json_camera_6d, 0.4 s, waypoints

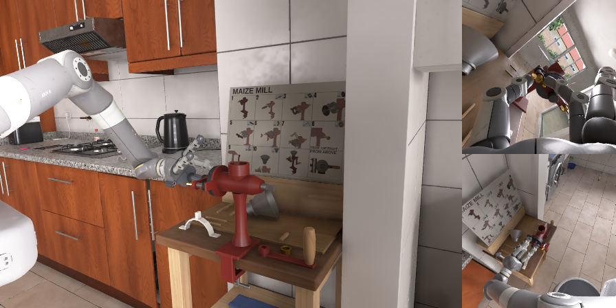R -49 56 940, 84 6 -55, -38 -65 -66, 21, tips 0 -23 176, 30 115 165, 0 21 178, -30 115 165. Base. Camera 389, -4 -98 -18
{"arm": {"position": [-0.049, 0.056, 0.940], "rotation": [0.394, -0.760, 0.517, -0.383, -0.647, -0.660], "gripper": 0.021, "thumb": [0.000, -0.023, 0.176], "index": [0.030, 0.115, 0.165], "middle": [0.000, 0.021, 0.178], "ring": [-0.030, 0.115, 0.165]}, "base": [0.000, 0.000, 0.000]}

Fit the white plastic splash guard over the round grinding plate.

{"arm": {"position": [-0.060, 0.056, 0.947], "rotation": [0.406, -0.737, 0.541, -0.370, -0.674, -0.640], "gripper": 0.029, "thumb": [0.000, -0.027, 0.176], "index": [0.030, 0.121, 0.160], "middle": [0.000, 0.026, 0.178], "ring": [-0.030, 0.123, 0.158]}, "base": [0.000, 0.000, 0.001]}
